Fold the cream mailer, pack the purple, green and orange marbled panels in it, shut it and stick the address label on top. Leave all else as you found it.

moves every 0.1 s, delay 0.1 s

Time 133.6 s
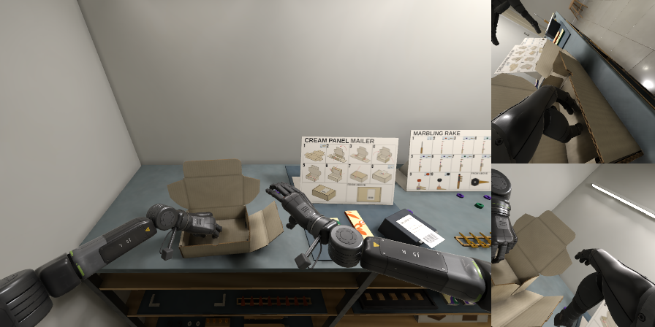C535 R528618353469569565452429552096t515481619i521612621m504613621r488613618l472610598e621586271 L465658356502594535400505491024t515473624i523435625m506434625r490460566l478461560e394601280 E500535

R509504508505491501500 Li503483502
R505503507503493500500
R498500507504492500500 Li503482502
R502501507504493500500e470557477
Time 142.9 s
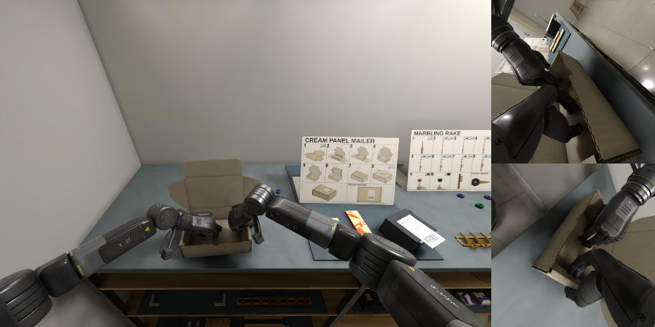C535 R500652359530589534405529507021t514529623i524564624m506565624r490541559l478541554e571600299 L465658356502594535401505491025t515473624i524432625m506434625r490460566l478461560e394601280 E500535

R504502499500500501500t504527491i498488497m499485494 Li502483502
R503502499500500501500t504527490i498487496m499484493r500500499l501500499
Rt505528489i499486496m499483493
R502502500t505529489i499486496m500483493
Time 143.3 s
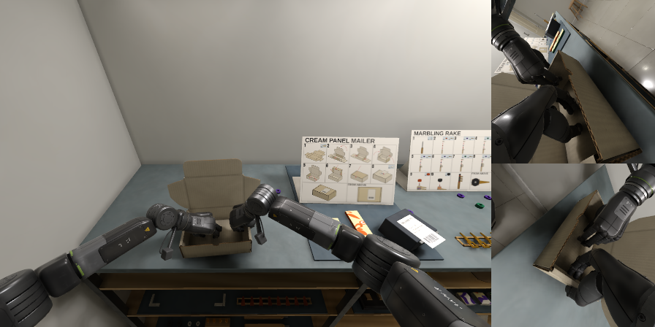C535 R501651359528590534404527507016t514532623i523562624m505563624r490542558l478541553e573601299 L465658356502594535400505491025t514473624i524432625m506434625r490460566l478461560e394601280 E500535

Rt505529488i499487496m500484493 Lt501500500i503484503
Rt505529487i498489496m500485493r500501499
Rt505530486i498491496m499487494
R500502499499498503500t505529487i498491497r500501499l500501499
R502503498499494508500t504523491i499494499m500490497r500501499
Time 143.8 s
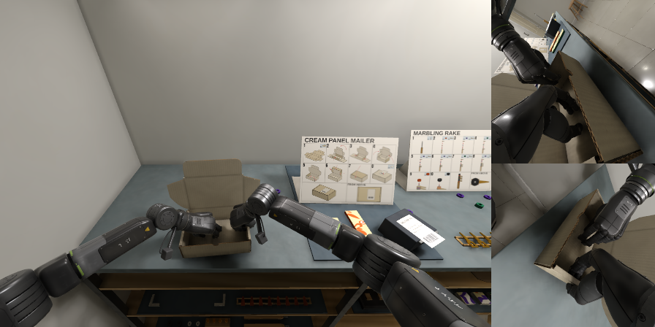C535 R501651359528590534404528507005t514536622i523555623m506557622r490543557l479541552e573601299 L465658356502594535400505491025t515474624i524434625m506434625r490460566l478461560e394601280 E500535

R503504499498491514500t505519493i500497499m501493497
R504505499498489517500t504516494i500497499r500500499l500500499
R504507499498489517500t504514495i500498499m500495497
R504509498498490515500t503512496m500496498
